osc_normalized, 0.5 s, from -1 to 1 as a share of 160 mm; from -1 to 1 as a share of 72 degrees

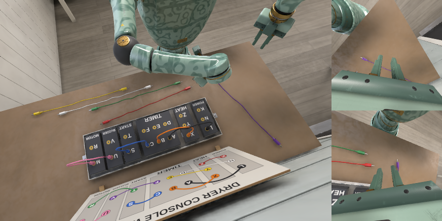R 461 -31 961, -48 18 -86, -38 84 39, 24. L 438 220 1024, 0 0 -100, 81 59 0, 24. Base. Camera 790 -296 1534, -35 10 -93, 32 95 -2

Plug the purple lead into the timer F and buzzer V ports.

[-0.182, 0.414, -0.399, -0.050, 0.164, -0.011, 0.55, -0.244, 0.456, -0.152, 0.083, 0.059, -0.043, 0.55, 0.000, 0.000, 0.000]
